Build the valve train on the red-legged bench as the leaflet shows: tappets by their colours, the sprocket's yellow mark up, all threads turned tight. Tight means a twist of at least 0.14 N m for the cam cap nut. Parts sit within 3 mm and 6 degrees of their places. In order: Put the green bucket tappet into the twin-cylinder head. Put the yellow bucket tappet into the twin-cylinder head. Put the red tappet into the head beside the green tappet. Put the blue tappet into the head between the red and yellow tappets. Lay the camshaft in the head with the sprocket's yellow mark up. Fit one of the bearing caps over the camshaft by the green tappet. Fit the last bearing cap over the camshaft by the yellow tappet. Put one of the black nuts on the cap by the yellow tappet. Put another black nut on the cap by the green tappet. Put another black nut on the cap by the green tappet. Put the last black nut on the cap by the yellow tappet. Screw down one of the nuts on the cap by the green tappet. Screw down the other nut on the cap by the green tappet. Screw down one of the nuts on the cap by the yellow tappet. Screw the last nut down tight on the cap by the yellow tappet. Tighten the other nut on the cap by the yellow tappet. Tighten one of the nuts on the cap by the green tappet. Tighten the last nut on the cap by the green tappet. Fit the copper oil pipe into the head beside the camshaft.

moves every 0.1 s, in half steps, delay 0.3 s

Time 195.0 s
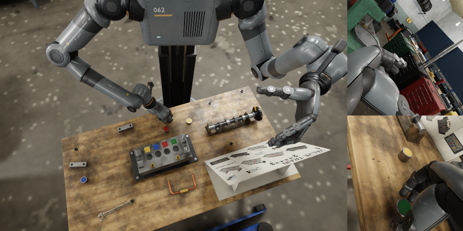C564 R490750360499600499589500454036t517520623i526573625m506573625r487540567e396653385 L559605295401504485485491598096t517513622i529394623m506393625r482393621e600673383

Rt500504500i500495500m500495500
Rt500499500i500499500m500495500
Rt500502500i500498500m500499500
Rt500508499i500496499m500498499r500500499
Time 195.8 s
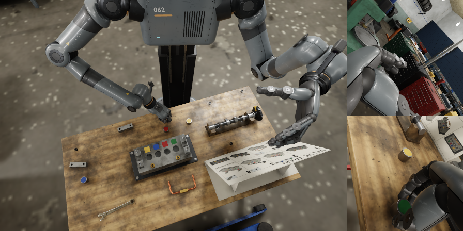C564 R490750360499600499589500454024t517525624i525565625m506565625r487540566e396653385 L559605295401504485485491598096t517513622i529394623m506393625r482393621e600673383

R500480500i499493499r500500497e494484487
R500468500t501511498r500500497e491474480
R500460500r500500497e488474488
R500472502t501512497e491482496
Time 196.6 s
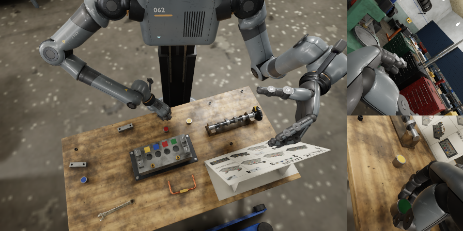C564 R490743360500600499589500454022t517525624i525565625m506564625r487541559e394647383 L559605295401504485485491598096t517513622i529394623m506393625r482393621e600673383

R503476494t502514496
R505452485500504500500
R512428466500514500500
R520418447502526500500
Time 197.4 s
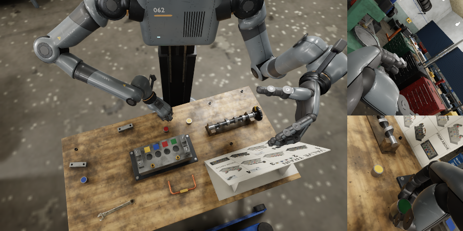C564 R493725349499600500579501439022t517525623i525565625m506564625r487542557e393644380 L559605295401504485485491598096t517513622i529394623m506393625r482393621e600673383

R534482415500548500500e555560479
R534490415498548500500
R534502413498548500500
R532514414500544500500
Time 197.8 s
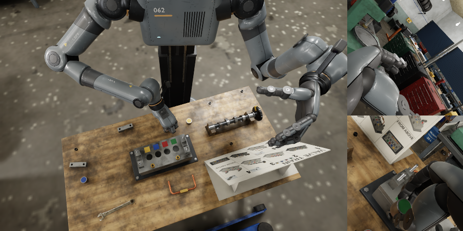C564 R500717331500600501552501415022t517525623i525565625m506564625r487542557e402655375 L559605295401504485485491598096t517513622i529394623m506393625r482393621e600673383

R524530437500530500500
R515538464498514502500e531504473
R505528485498506502500e512492478
Re502494488
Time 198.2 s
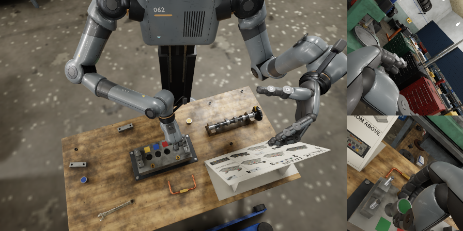C564 R507720314501600502525502403022t517525623i525565625m506564625r487542557e416664369 L559605295401504485485491598096t517513622i529394623m506393625r482393621e600673383

hold
R500500502
hold
R500510502e497492493
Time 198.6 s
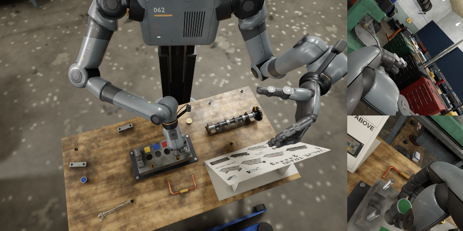C564 R507723312500600501522501402022t517525623i525565625m506564625r487542557e417663366 L558605295401504485485491598096t517513622i529394623m506393625r482393621e600673383

R497518504e495484485
R493522503498500498500e493478481
R494520501e493478481
R496512501e496486487
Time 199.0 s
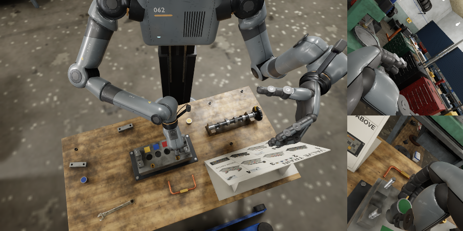C564 R507725312500600501522501402022t517525623i525565625m506564625r487542557e417661365 L559605295401504485485491598096t517513622i529394623m506393625r482393621e600673383

hold
hold
R500498500
hold
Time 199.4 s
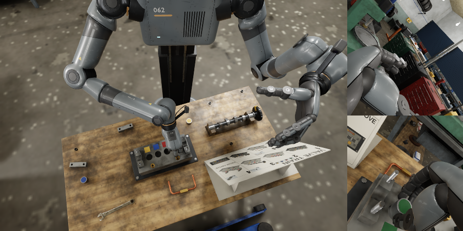C564 R506728313502600500522500402022t517525623i525565625m506564625r487542557e416658362 L559605295401504485485491598096t517513622i529394623m506393625r482393621e600673383

hold
R500502498500500502500
R500506498
R500506500e503496492
R498508500e502492490
R498510500e502490488
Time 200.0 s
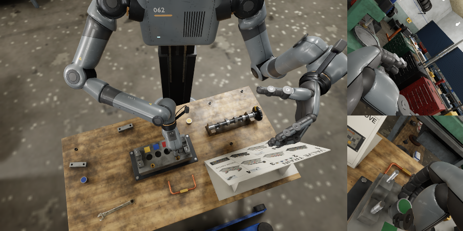C564 R506729312501600500522500402022t517525623i525565625m506564625r487542557e417659362 L559605295401504485485491598096t517513622i529394623m506393625r482393621e600673383

R500512500e504490487
R500508500
R500502500
hold
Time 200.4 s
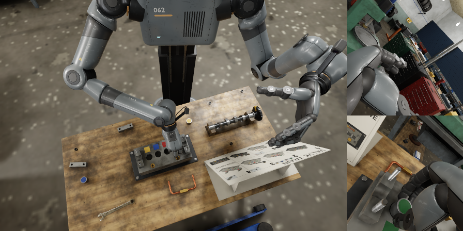C564 R506731312501600500522500402022t517525623i525565625m506564625r487542557e417657360 L559605295401504485485491598096t517513622i529394623m506393625r482393621e600673383

R500500502
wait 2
R500502500
R500504500t502511498i500494498m500495498r500501500
Rt500504499i500498499m500498499r500501500
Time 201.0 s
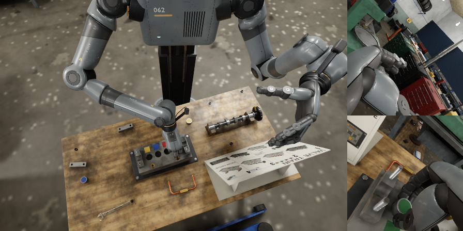C564 R506731312501600500522500402022t517525623i525565625m506564625r487542557e417656359 L559605295401504485485491598096t517513622i529394623m506393625r482393621e600673383

Rt500499500i500501500m500501500r500499500
Rt500499500i500501500r500499500
Rt500498500i500502500m500502500
Rt500498500i500502500m500503500
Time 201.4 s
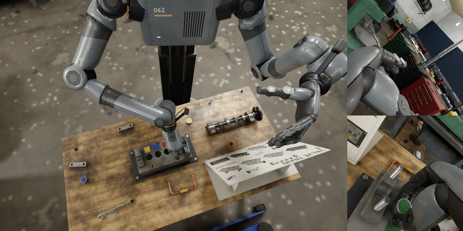C564 R506732312501600500522500402024t517524624i525566625m506565625r486543557e417657359 L559605295401504485485491598096t517513622i529394623m506393625r482393621e600673383

Rt500495500i501507500m500508500r500500502
Ri501507500m500510500r500499505
Rt500498500m500511500r500499505
Ri500502500m500511501r500499506
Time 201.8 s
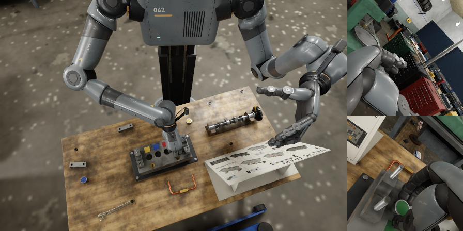C564 R506732312501600500522500402028t517522624i525568625m506566624r487542557e417657359 L559605295401504485485491598096t517513622i529394623m506393625r482393621e600673383

R503498496m500510501r500499505
R503478496m500510501r500500504
R502454498500498500500t500498500i500502500m500511501
R507432518496496497500t500496500i500504500m500504501r500500501
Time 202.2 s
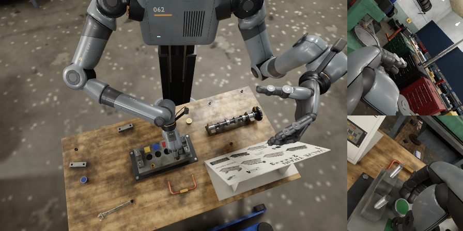C564 R506732313501600500522500402036t517519624i526574625m506571623r487540563e417657360 L558605296401504485485491598096t517513622i529394623m506393625r482393621e600673383

R511422539493494495500m500499500r500500501
R514440545491492492500m500497500
R513470541493492495500m500497500e492462476
R514488537493492495500e512422435
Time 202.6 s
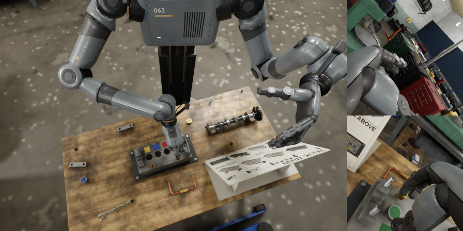C564 R507721315502600498524498403045t517517624i526577625m506582625r487540566e415653358 L559605295401504485485491598096t517513622i529394623m506393625r482393621e600673383

R514490533495492495500e535386407
R512490533494492497500e566360396
R510490534494492497500e601350402
R516496556496486499500e645360419
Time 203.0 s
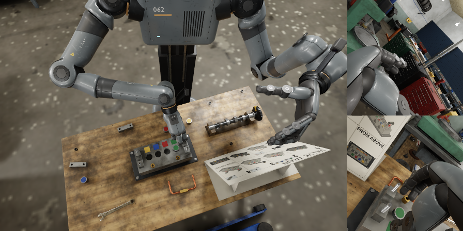C564 R511714324507599492529490405046t517516624i526578625m506578625r487540567e413644353 L558605296401504485485491598096t517513622i529394623m506393625r482393621e600673383

R525508586497480504500e673400444
R531530599503478509500e652464471
R535552596512478514500
R532570581516482515500
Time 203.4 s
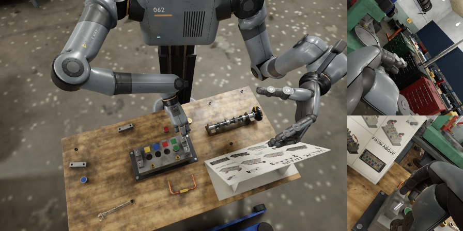C564 R515713334511599489537486408046t517516624i526578625m506578625r487540567e433615333 L558605295401504485485491598096t517513622i529394623m506393625r482393621e600673383

R523584561514486513500
R515578539509492508500
R510564522
R504538509502498500500
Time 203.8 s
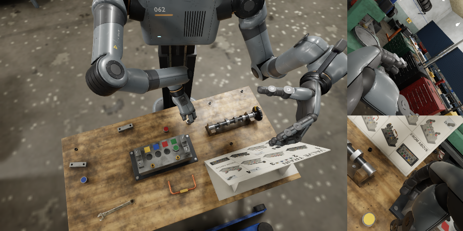C564 R522727354502600498552498414046t517516624i526578625m506578625r487540567e461620330 L559605295401504485485491598096t517513622i529394623m506393625r482393621e600673383

R500516502
R500502500500500500500
hold
R500500500
